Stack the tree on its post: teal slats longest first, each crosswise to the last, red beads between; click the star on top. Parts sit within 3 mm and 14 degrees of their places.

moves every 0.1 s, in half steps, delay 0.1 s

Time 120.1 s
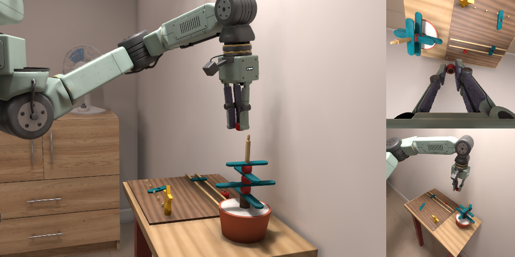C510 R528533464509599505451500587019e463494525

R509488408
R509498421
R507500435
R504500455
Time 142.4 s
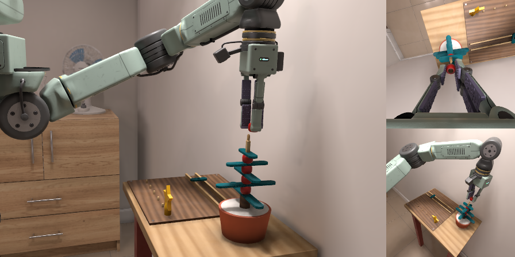C510 R531529437500600500488500599019e477495503

R494512499
R499516498
R500516500
R500516500
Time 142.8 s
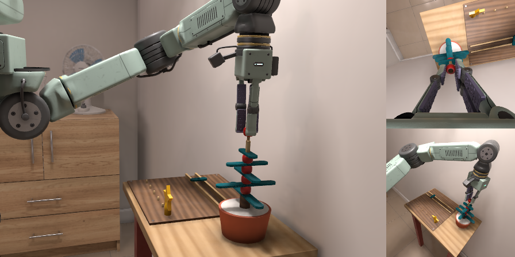C510 R529532437500600500488500599019e477496505

R500516500
R500518500
R501520502
R501522502
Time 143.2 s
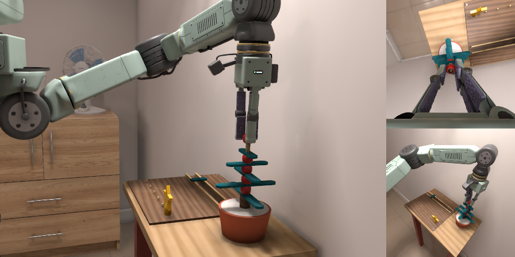C510 R529535437500600500488500599019e477498506

R500520500500500500514
R500514500
hold
hold
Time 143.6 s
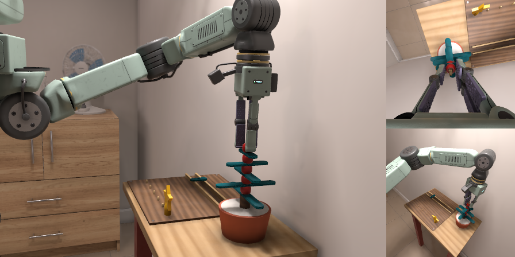C510 R529539437500600500488500599026e477500507

hold
hold
R500480500
R498460501500498500500
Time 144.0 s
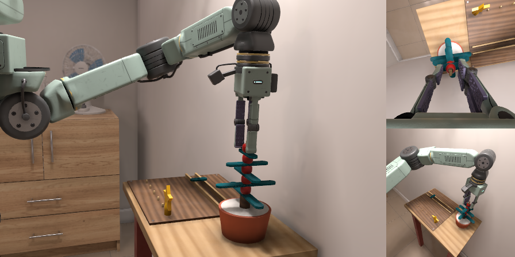C510 R529539437500600500488500599034e477500507

R498450507
R494454519500496500500
R488468544500496500500
R479486568500496500500
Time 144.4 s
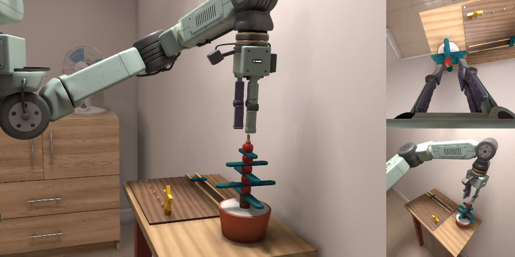C510 R528529440500600500486500599034e476496506

R473498588500494500500
R471504599500494500491
R471512599500494500500
R472524596501494502500
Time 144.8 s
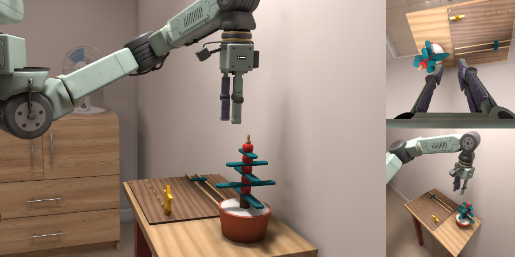C510 R523529459501600500482500598031e467496521

R473536588501494502500
R474548586501494502500e446528565
R475558581500494500500e445532561
R478564574498494501500
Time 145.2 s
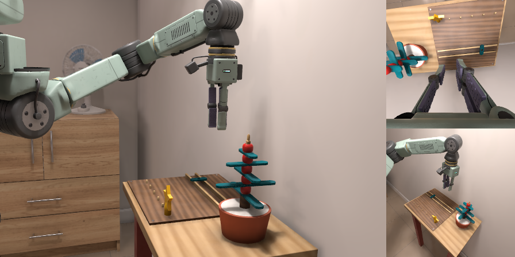C510 R517537478501600500478500597025e456501536

R479568573500492503500e449534548
R478568574501492502500e437510542
R478566574502494499500e436508538
R478564574500494500500e442522536
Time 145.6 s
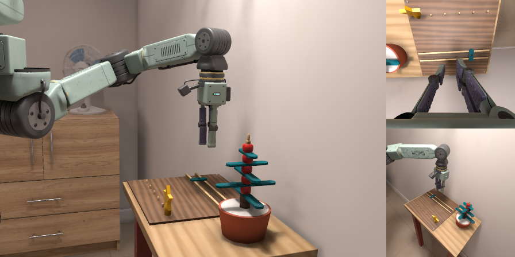C510 R512552494500600500473500596025e443508547

R480564570500494500500e449534533
R482560563500494500500
R485550546
R489542533500498500500
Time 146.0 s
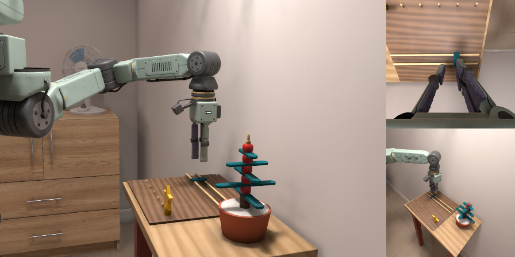C510 R508565508500600499469501595025e432514554

R496536518
R499526506
R500514500
R499504498
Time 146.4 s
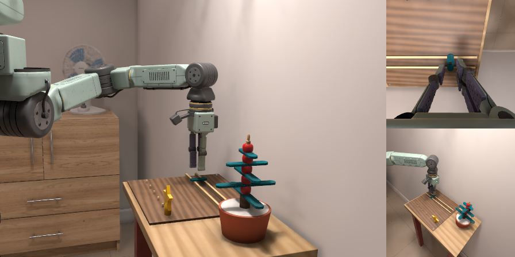C510 R507572511500600500468501595025e428518556

hold
hold
R500510500501498502500
R500520500
R502528499
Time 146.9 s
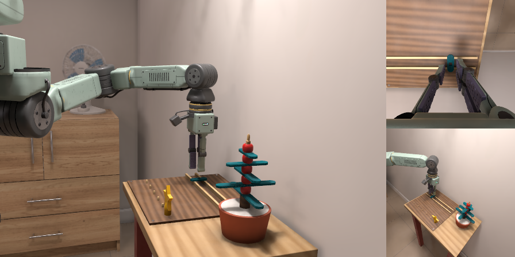C510 R506573511500600500468500595025e428519556

R501528502
R500524500
R500516500
R500508500
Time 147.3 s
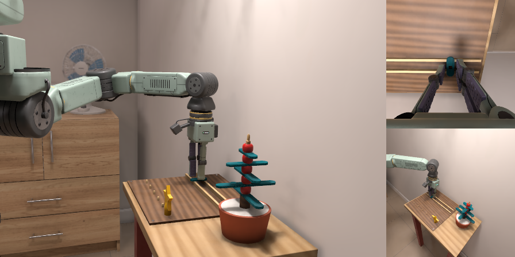C510 R507579511500600500467500594025e429521557

hold
hold
R500500500500500500488
hold
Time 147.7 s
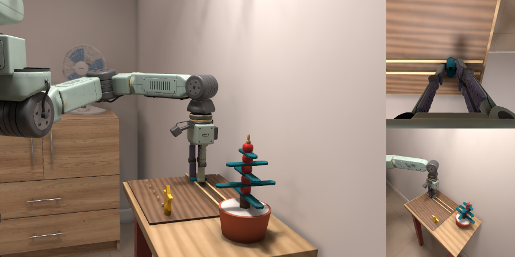C510 R507580511500600500467500594025e429522557

hold
hold
hold
hold
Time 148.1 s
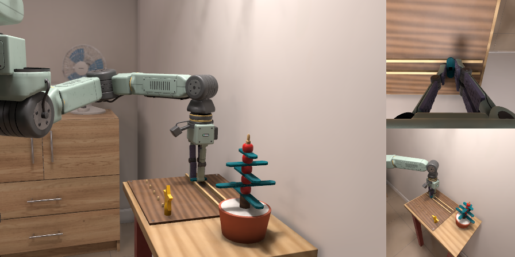C510 R507580511500600500467500595018e429522557

R500500500500500500492
hold
hold
hold
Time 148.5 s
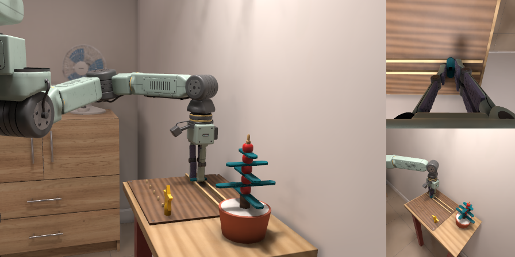C510 R507580511500600500467500595018e429522557

hold
R500482500
R502462496
R506450481
R511448462
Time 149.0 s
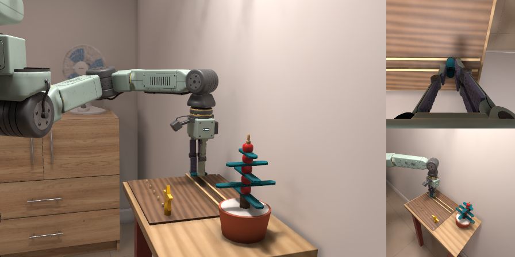C510 R507574510500600500467500594018e429520556

R517442445500502500500
R520436433
R519432426500502500500
R521432424500502500500
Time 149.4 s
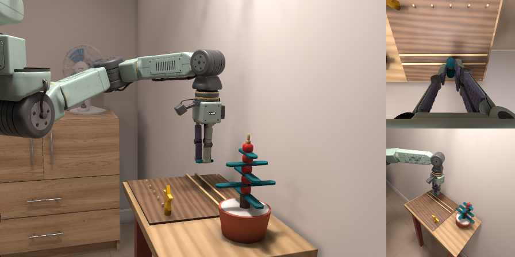C510 R511561498500600500468500595018e437513552

R521432424
R522432426500502500500
R522434429
R522432426500502500500
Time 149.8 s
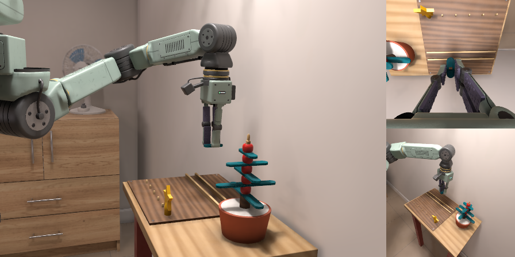C510 R515547482500600501470499595018e448504543

R523436423499504498500
R523444420
R524452412500502500500
R526464408500502500500
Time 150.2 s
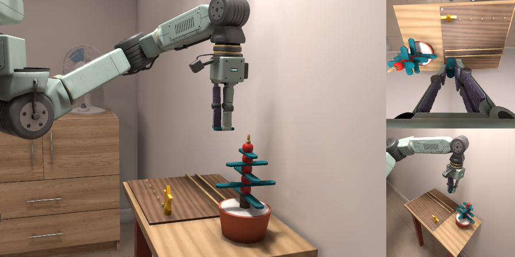C510 R520533465500600500471500596018e459496530

R528480407
R526490411499502498500
R521496422
R518500434
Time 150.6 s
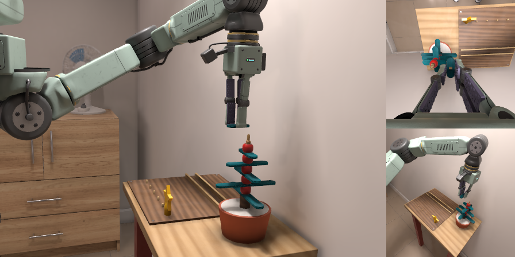C510 R526529446500600500473500596018e470493514

R514500455
R510500473500502500500e508494477
R505500486
hold
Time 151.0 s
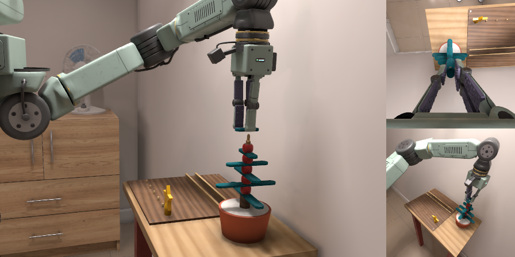C510 R528529437500600501474499597018e474492505

hold
hold
R504506502
R507512502
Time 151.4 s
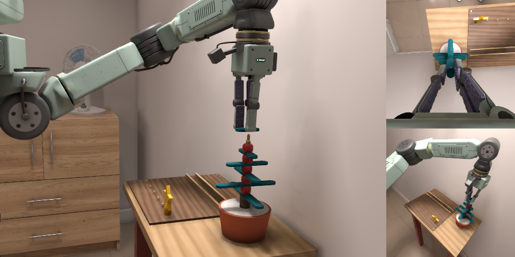C510 R529529437500600500474500597018e474492504

R507516502
R503516500
R500514500
R500516500
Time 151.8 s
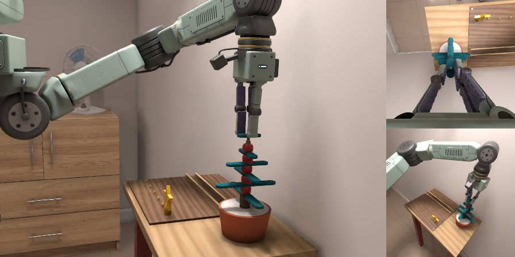C510 R530533437500600500474499597018e475493505

R500516500
R500514500498500501516
R501510502
hold
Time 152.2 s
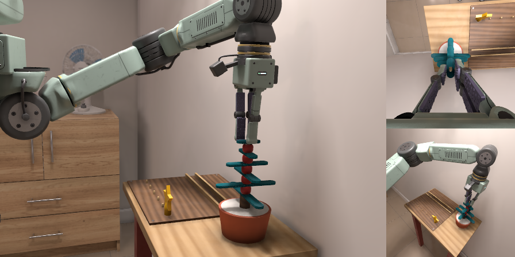C510 R530536437499600500474500596021e475495506

hold
R499498498
hold
hold
hold
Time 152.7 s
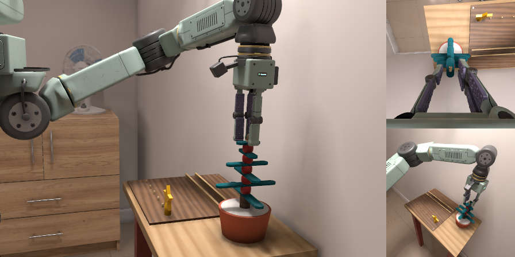C510 R530536437499600500474500596034e475495506

R500482500500496500500
R500466500500492500500
R497466500500490500500
R494478505502486499500
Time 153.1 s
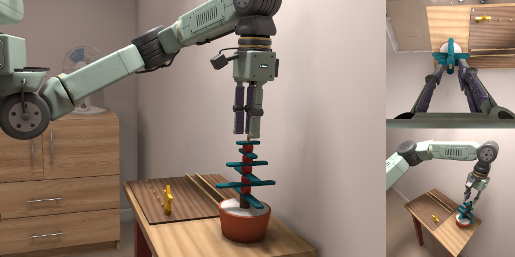C510 R529531437499600500470500595034e475493505

R486486508502480499500
R476492511500476500500
R466498515500470500500e484500529
R463502520500466500500e488510534
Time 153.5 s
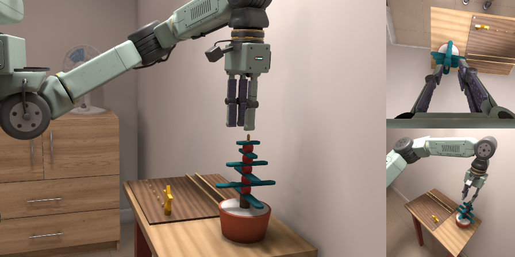C510 R524528439500600500453500588034e471490508

R461510521498464501500e483508538
R462516519498462501500e477500537
R462520516501464502500e482504533
R462524516501462502500e491520534
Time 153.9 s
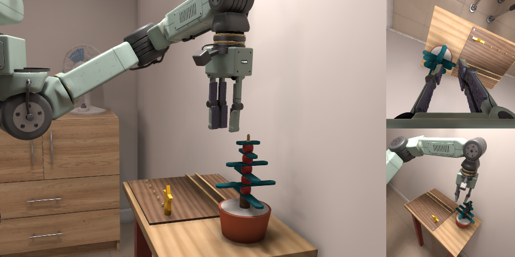C510 R517531443500600500433500574034e468491515

R464528519500462500500e489522536
R468528517500464500494
R466530515500462500500
R466530515500462503500e484514529
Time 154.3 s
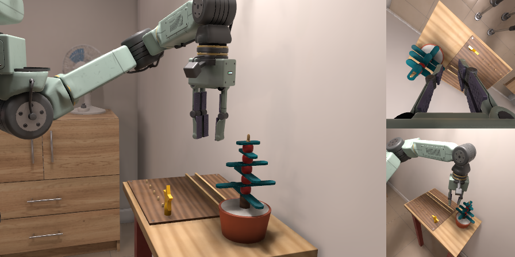C510 R510537446501600500415500553031e465494522

R468530517500462503500e491530529
R468532517500462500500e488522527
R468532514500464500500e479504526
R468530514500464500500
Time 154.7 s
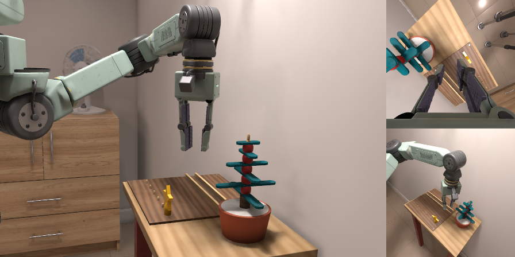C510 R502544450500600500404500527028e462498528

R468530517501462502500e479506526
R468530517500462503500e489528526
R469532515498462501500e488528527
R469532515500462500500e481514524
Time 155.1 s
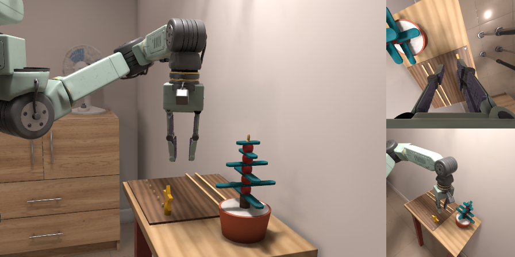C510 R495550453500600499400500499028e458500533

R471530514500466500500e477500520
R474528512500470500500e478498517
R482524509500474500500
R489522506501480502500
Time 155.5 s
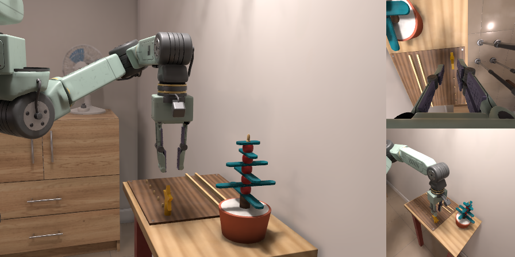C510 R489557456500600500403500475028e453501538

R494522502501488502500
R498522501
R500514500
hold
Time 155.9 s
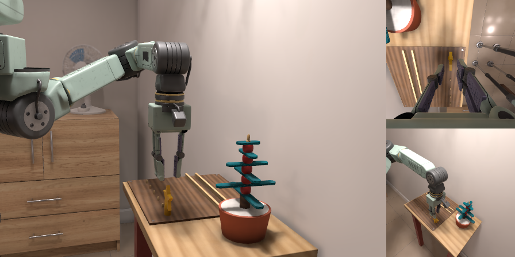C510 R488561456500600500405500467028e452501539

hold
hold
R500512500
R502528499497498500500
R502538499
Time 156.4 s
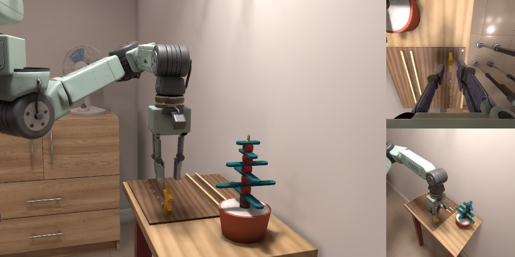C510 R488563456500600500405500468028e452502539

R500542500500500500500
R500544500
R500542500
R500532500
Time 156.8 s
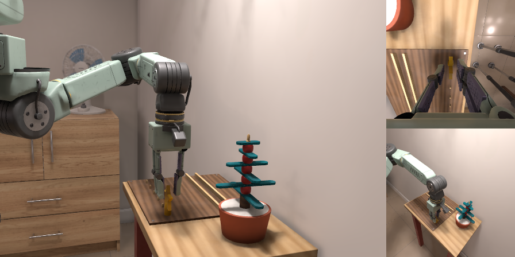C510 R489572456500600500406499467028e454506540

R499522498
R500510500
hold
R500500500
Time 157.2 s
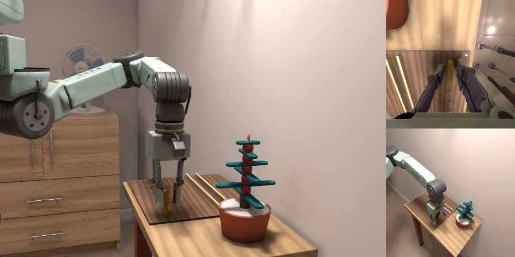C510 R489576456500600500406499467028e455508540

R500500500500500500472
hold
hold
hold
hold
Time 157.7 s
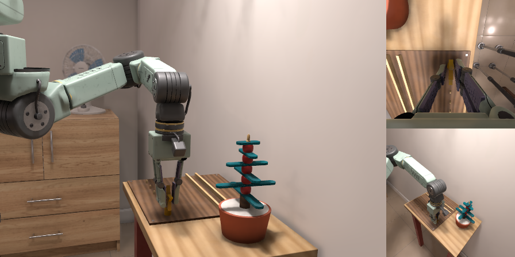C510 R489576456500600500406499467015e455508540

hold
hold
hold
hold
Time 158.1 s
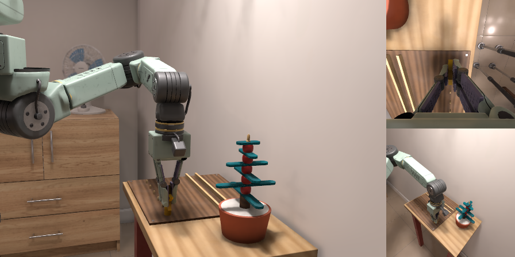C510 R489576456500600500406500467008e455508540

hold
R500480500
R502458499
R509440496
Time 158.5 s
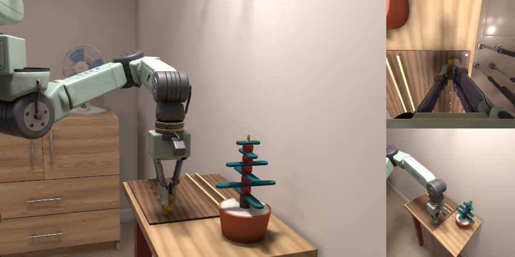C510 R489575456500600499406500467007e454507540

R520430493500502500500
R533420488
R542412483500502500500
R546410481500504500500
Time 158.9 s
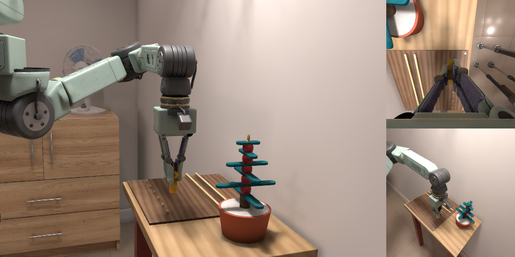C510 R493560455500600499405500468007e455501537

R546410481
R544412482502502499500
R546412481502502499500
R550414480
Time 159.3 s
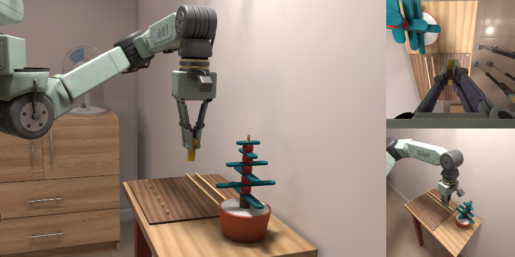C510 R502540451500600499405499470007e459494529

R556422478500504500500
R567438473
R575458469500502497500
R571482472500502497500
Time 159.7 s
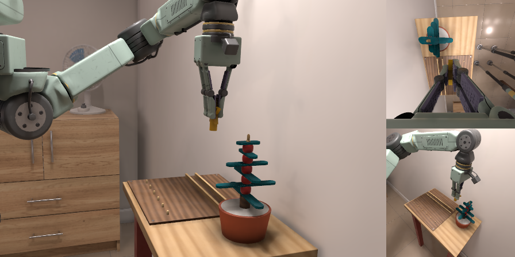C510 R514524446499600499404499472007e465488517

R562498476
R544510485
R527514490
R512512496
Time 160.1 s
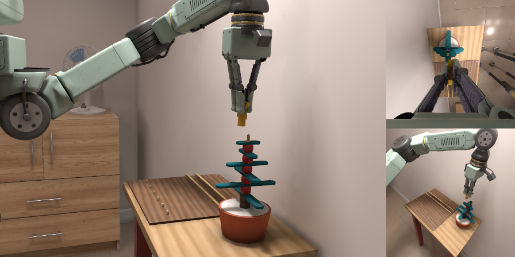C510 R527522441499600499404499473007e471488506

hold
hold
hold
R502502489
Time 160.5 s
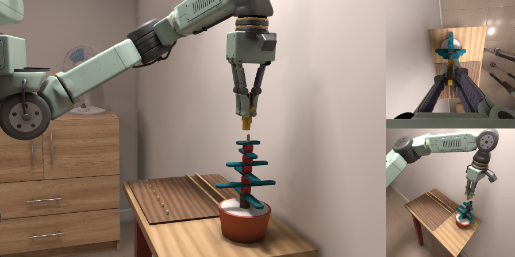C510 R529523440500600499404500473007e472489506

R504502479
R504508479502502499500
R502512489
R502514496
